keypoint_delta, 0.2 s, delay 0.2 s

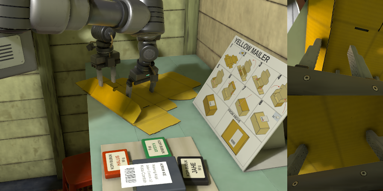R -21 555 1149, -16 97 20, -79 0 -61, 110. L -157 512 1177, 0 100 1, 79 -1 61, 50. Base. Camera 571, -1 44 90, 100 1 0

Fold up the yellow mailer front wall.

R499517500503500503496499497 L436511497497501497504501502 B500500500
